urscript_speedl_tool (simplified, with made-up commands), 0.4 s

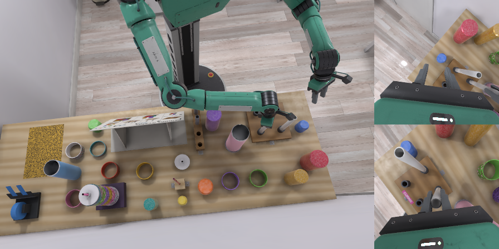R 347 1027 352, 29 95 -11, -34 0 -94, 20. L 558 957 449, 25 90 -36, -81 -1 -59, 43. Base. Camera 1975, -4 95 32, 100 4 0

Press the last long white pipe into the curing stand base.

right: speedl(in_tool([0.016, 0.000, -0.038, 0.01, 0.00, 0.00]), a=5)
right: rq_move(154)
left: speedl(in_tool([0.002, -0.001, 0.004, 0.00, -0.01, 0.00]), a=5)
left: rq_move(155)
set_base([0.000, 0.000, 0.000])
